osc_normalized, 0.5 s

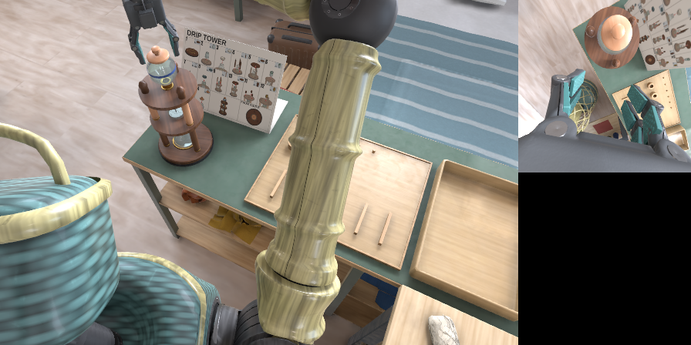R 726 73 509, 2 2 -100, 37 -93 -1, 73. Camera 0 -215 1065, 54 3 -84, 3 -100 -2

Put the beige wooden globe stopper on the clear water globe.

[-0.155, -0.072, -0.003, 0.004, 0.009, 0.000, -0.39]
